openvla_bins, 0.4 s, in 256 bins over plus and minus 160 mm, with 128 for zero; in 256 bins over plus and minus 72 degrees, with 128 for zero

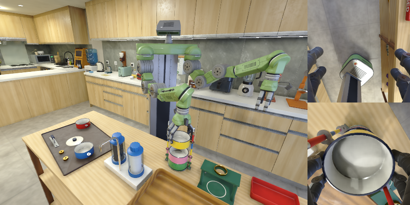R 142 189 767, -1 93 37, 96 -10 27, 98, tips 18 -57 147, 18 56 147, -18 56 147, -18 -57 147. L 629 16 817, -1 93 37, -70 25 -67, 115, tips 19 66 147, 18 -65 147, -18 -65 147, -18 65 147. Base. Camera 642, 1 -93 -37

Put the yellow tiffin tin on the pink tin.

128 163 142 128 128 128 168 128 128 128 128 128 128 128 128 128 128 128 128 128 128 128 128 128 128 233 128 128 128 128 128 128 128 128 128 128 128 128 128 128 128
